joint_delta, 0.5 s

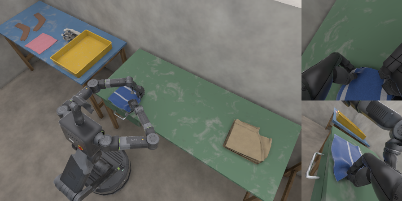R joints 90 53 -89 114 87 -31 -7, 489 -71 820, 13 27 -95, 41 86 30, 0, tips 13 35 124, 22 46 124, 5 49 126, -13 47 122, -28 49 110. L joints 96 4 -84 57 83 -65 8, 619 -70 818, -17 8 -98, -69 70 18, 2, tips 17 -37 125, 22 -54 127, 5 -52 126, -13 -47 122, -28 -49 109. Torso joints 170. Base. Camera -178 -887 2458, 42 36 -83, 58 -81 -6

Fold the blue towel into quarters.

R511495503502498485513500t507542477i496479488m500486492r500500500l500500500 L504511504517496503512498t504454475i496527487m500514494r500499500l500500500 B500500500
